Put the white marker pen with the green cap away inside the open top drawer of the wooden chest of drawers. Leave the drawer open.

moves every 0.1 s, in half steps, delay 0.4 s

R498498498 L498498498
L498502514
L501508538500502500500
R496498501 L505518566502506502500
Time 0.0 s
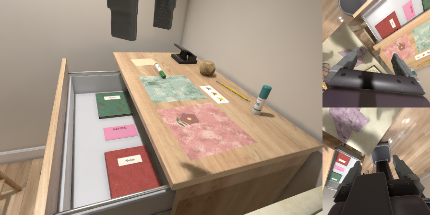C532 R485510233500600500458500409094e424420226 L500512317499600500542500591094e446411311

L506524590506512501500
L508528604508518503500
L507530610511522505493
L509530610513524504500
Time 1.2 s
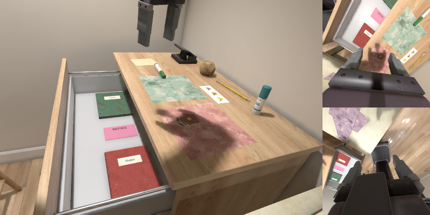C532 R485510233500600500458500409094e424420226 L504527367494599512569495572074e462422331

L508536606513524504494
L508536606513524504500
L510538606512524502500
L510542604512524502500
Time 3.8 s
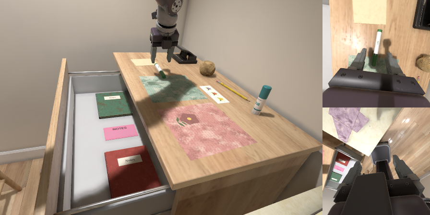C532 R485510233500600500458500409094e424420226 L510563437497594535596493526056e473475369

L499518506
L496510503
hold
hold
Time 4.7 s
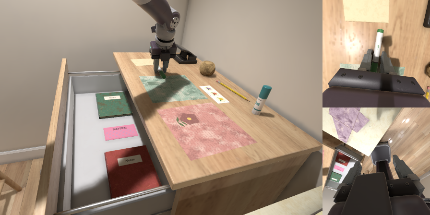C532 R485510233500600500458500409094e424420226 L510575441498594534597493525028e472494370

L496496497
L496484497
L494468497
L483450494
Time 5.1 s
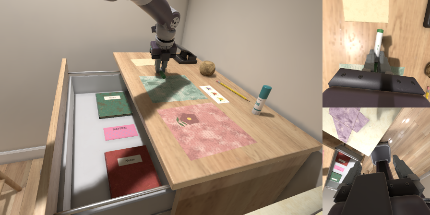C532 R485510233500600500458500409094e424420226 L511575441498594534597493525016e472495370

L470440490
L460444485
L457458483
L470478490
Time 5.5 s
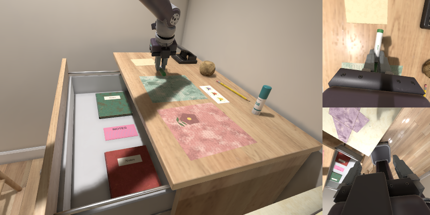C532 R485510233500600500458500409094e424420226 L510571441498594534597493525016e472490370

L487492496
L496498499
hold
L494496497
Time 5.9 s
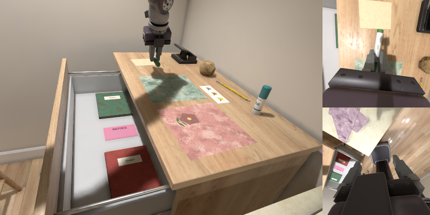C532 R485510233500600500458500409094e424420226 L503561438499594535597492525016e469471370

L474496483
L450498470500498502500
L426498457500496502500
L412498447500494502500
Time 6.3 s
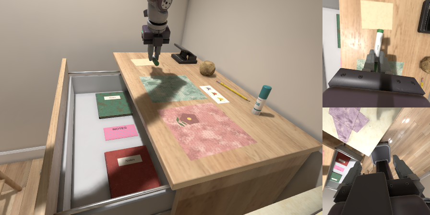C532 R485510233500600500458500409094e424420226 L502561438498594534597493525016e468469370

L404498442499492504500
L402500442499492504500
L402504444499492504500
L404510444499492504500
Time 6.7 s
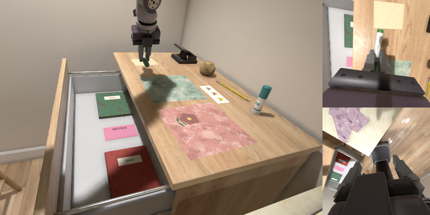C532 R485510233500600500458500409094e424420226 L491561431497594535596493527016e465461369

L406524446499492504500
L413540449499492504500
L424562456499492504500
L439578466499492504500
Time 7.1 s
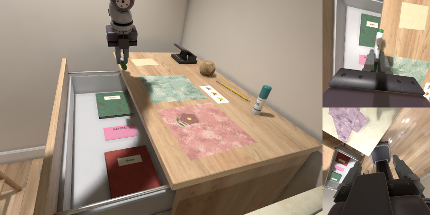C532 R485510233500600500458500409094e424420226 L471561419494594534595495532016e456450365

L456592476501492504500
L470600484501492504500
L483602490
L491604495502496502500
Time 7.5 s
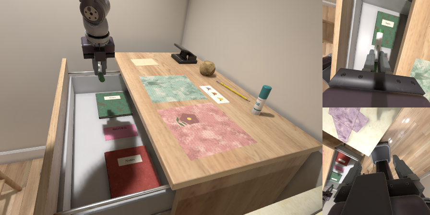C532 R485510233500600500458500409094e424420226 L454572408489594532593498537016e448453361

L498604500502498500500
L500604502
L500598502
L500588500
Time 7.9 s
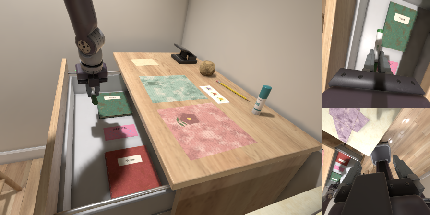C532 R485510233500600500458500409094e424420226 L449593405485594531591501541016e446472362

L500564500
L502542500
L502524502
L500514500
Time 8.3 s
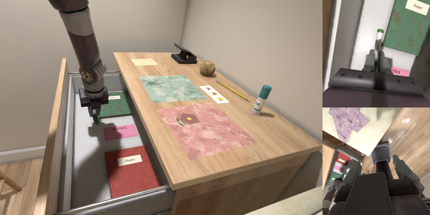C532 R485510233501600500458500409094e424420226 L449615405485594531591501542016e447494363

L498506500
hold
hold
L500502500500500502518
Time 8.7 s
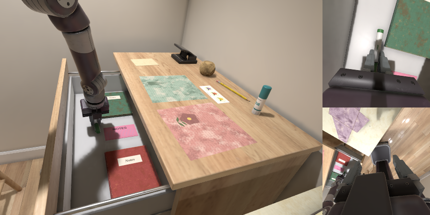C532 R485510233500600500458500409094e424420226 L449624405485594531591500542016e447505363

L500498500
L498492500502500500500
L498482498
L500468498
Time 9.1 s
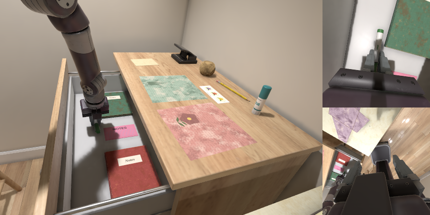C532 R485510233500600500458500409094e424420226 L449624405486594531591500542016e447505363

L500454498
L498434498
L498416500
L500406500
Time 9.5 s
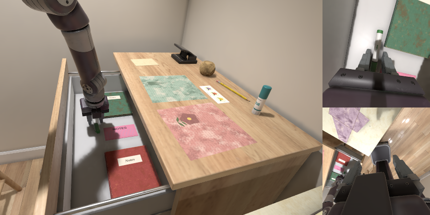C532 R485510233500600500458500409094e424420226 L449622405486594532591500542034e447504363

L500400498
L497400496
L498400498
L498402500
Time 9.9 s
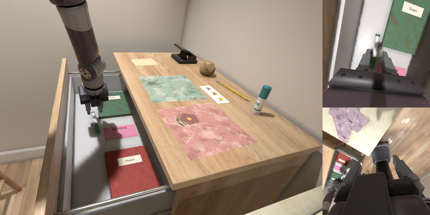C532 R485510233500600500458500409094e424420226 L449607405486594532591499542034e446491362

L498404498
L498418498
L498438498
L498464498
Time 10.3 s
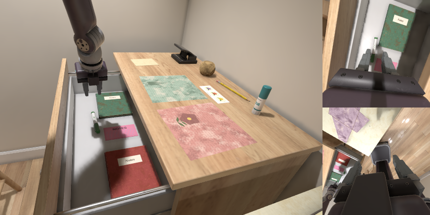C532 R485510233500600500458500409094e424420226 L449586405486594532591499542034e446471360

hold
hold
hold
hold
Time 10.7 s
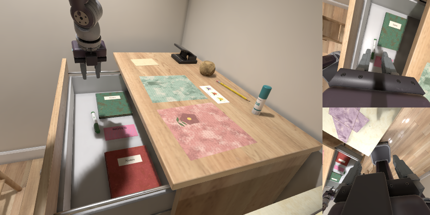C532 R485510233500600500458500409094e424420226 L449571405486594532591499542034e445455359

hold
hold
hold
hold
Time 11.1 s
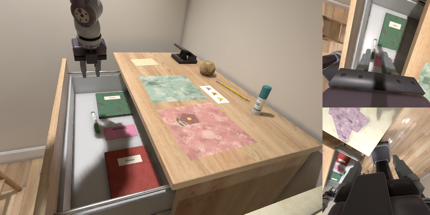C532 R485510233500600500458500409094e424420226 L449571405485594532591500542034e445454359

hold
hold
hold
hold
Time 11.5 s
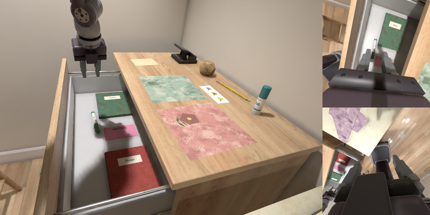C532 R485510233500600500458500409094e424420226 L449571405485594532591500542034e445454359

hold
hold
hold
hold
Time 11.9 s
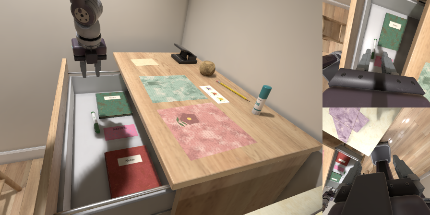C532 R485510233500600500458500409094e424420226 L449571405485594532591500542034e445454359

done
